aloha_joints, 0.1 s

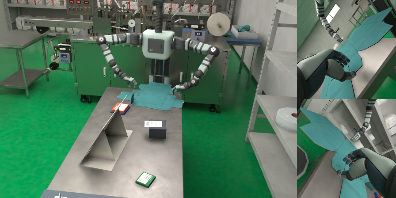R joints 95 64 29 122 0 -16 -137, 282 -155 838, 0 29 -96, 2 96 29, 31, tips 13 18 104, 18 61 105, 3 61 105, -10 61 102. L joints 88 77 45 111 20 -34 -150, 295 236 836, -1 -31 -95, 3 95 -31, 31, tips 12 -18 104, 18 -61 105, 3 -61 105, -10 -62 102. Torso joints 786. Base. Camera 2410 544 1814, -87 -23 -44, -27 96 3
[1.542, 1.338, 0.782, 1.929, 0.343, -0.593, -2.611, 0.38, 0.012, -0.018, 0.104, 0.018, -0.061, 0.105, 0.003, -0.061, 0.105, -0.010, -0.062, 0.102, 1.649, 1.121, 0.512, 2.123, 0.006, -0.287, -2.398, 0.38, 0.013, 0.018, 0.104, 0.018, 0.061, 0.105, 0.003, 0.061, 0.105, -0.010, 0.061, 0.102, 0.786, 0.000, 0.000, 0.000]

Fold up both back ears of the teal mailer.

[1.489, 1.307, 0.771, 1.916, 0.273, -0.566, -2.608, 0.39, 0.012, -0.018, 0.104, 0.018, -0.062, 0.105, 0.004, -0.061, 0.105, -0.010, -0.062, 0.102, 1.578, 1.065, 0.528, 2.073, -0.045, -0.286, -2.401, 0.38, 0.013, 0.018, 0.104, 0.018, 0.061, 0.105, 0.003, 0.061, 0.105, -0.010, 0.061, 0.102, 0.786, 0.000, 0.000, 0.000]
